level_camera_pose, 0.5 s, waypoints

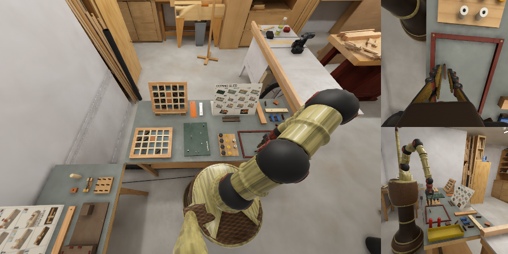R 545 953 353, 0 100 0, -14 0 99, 17. Base. Camera 1892, 0 87 50, 100 0 0
R636738338500600500486500599017 B500500500

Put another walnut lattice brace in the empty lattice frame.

R642749339500600500486500599017
